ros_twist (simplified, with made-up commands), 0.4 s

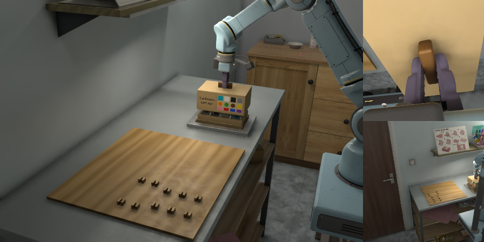R 556 -226 159, -1 0 -100, 4 -100 0, 14. Base. Camera 186 1133 634, 33 -85 -41, -93 -37 2

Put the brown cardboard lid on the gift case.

twist: {linear: {x: 0.000, y: 0.001, z: -0.036}, angular: {x: 0.00, y: -0.01, z: 0.00}}
gripper: {position: 0.000}
cmd_vel: {linear: {x: 0.000, y: 0.000}, angular: {z: 0.000}}
